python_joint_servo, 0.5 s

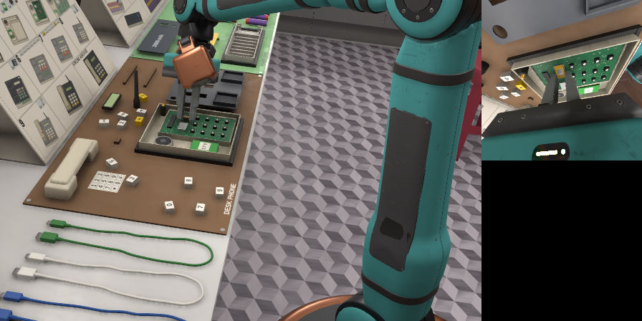R joints 23 2 113 17 81 -137, 575 -148 29, -12 36 -92, -95 -33 0, 14. Camera 49 745 635, 33 -75 -57, -89 -45 8
arm.servo_j([0.399, 0.040, 1.965, 0.293, 1.407, -2.391])
arm.gripper.move(0.014)

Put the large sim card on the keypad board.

arm.servo_j([0.399, 0.038, 1.967, 0.287, 1.402, -2.390])
arm.gripper.move(0.030)
